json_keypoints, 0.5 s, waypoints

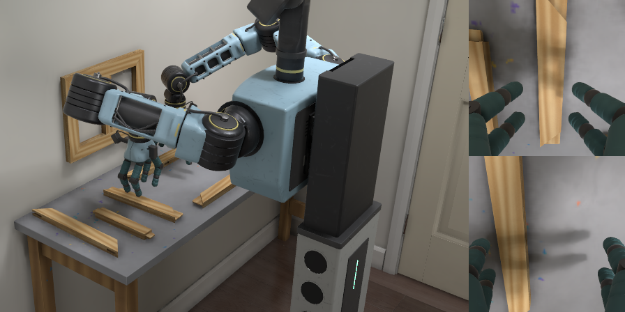R 492 -155 56, 0 0 -100, -100 1 0, 112, tips 19 -66 131, 19 66 131, -19 66 131, -19 -66 131. L 424 70 68, -1 1 -100, 3 -100 -1, 49, tips 19 33 131, 19 -32 131, -19 -32 131, -19 32 131. Base. Camera -636 1265 967, 49 -75 -45, -83 -56 5
{"right": {"points": [491.8, -154.5, 176.2, 557.6, -155.7, 56.1, 425.9, -154.0, 56.2], "thumb": [18.6, -66.1, 131.1], "index": [18.6, 65.7, 131.2], "middle": [-18.6, 65.7, 131.2], "ring": [-18.6, -66.3, 131.0]}, "left": {"points": [424.5, 69.0, 188.2, 425.1, 35.1, 68.0, 422.7, 104.2, 68.4], "thumb": [18.6, 33.1, 130.5], "index": [18.6, -32.2, 130.8], "middle": [-18.6, -32.2, 130.8], "ring": [-18.6, 32.3, 130.8]}, "base": [0.0, 0.0, 0.000]}

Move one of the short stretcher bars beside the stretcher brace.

{"right": {"points": [491.3, -154.2, 176.5, 557.1, -155.8, 56.5, 425.4, -153.0, 56.5], "thumb": [18.6, -65.8, 131.2], "ring": [-18.6, -65.7, 131.2]}, "left": {"points": [426.1, 64.4, 175.8, 428.0, 28.2, 55.8, 425.2, 100.5, 55.8], "thumb": [18.6, 34.7, 130.7], "index": [18.6, -34.4, 131.0], "middle": [-18.6, -34.4, 131.0], "ring": [-18.6, 34.5, 130.9]}, "base": [0.2, 0.1, 0.000]}
